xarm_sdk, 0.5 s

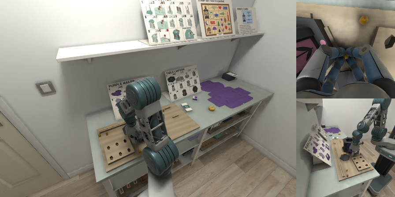R 455 -171 39, -7 -18 -98, 77 61 -17, 10, tips 0 -14 157, 14 0 157, 0 15 157, -15 0 157. Base. Camera 8 107 752, 63 -52 -58, -64 -77 0
arm.set_servo_cartesian([455.5, -171.1, 38.8, -170.5, 5.3, 129.2])
arm.set_gripper_position(53)
arm.move_thumb(0.0, -13.9, 157.3)
arm.move_index(14.2, 0.0, 157.4)
arm.move_middle(0.0, 15.2, 157.4)
arm.move_ring(-14.7, 0.0, 157.3)
base.move(0.0, 0.0, 0.0)

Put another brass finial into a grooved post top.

arm.set_servo_cartesian([464.3, -163.3, 111.1, -170.4, 5.4, 129.3])
arm.set_gripper_position(0)
arm.move_thumb(0.0, -6.2, 153.8)
arm.move_index(2.2, 0.0, 151.1)
arm.move_middle(0.0, 3.2, 151.7)
arm.move_ring(-2.7, 0.0, 150.9)
